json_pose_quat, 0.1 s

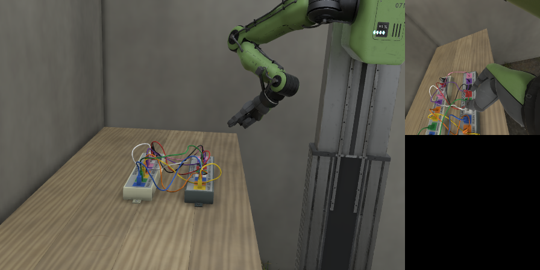R 24 -417 223, 23 -77 -59, -91 3 -40, 14, tips 15 26 124, 15 67 126, 6 44 74, -10 40 66. Base. Camera 1337 -350 543, -96 -12 -27, -14 99 4
{"arm": {"position": [0.024, -0.417, 0.223], "rotation": [0.167, 0.553, -0.699, 0.421], "gripper": 0.014, "thumb": [0.015, 0.026, 0.124], "index": [0.015, 0.067, 0.126], "middle": [0.006, 0.044, 0.074], "ring": [-0.010, 0.040, 0.066]}, "base": [0.000, 0.000, 0.000]}

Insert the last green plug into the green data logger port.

{"done": true}
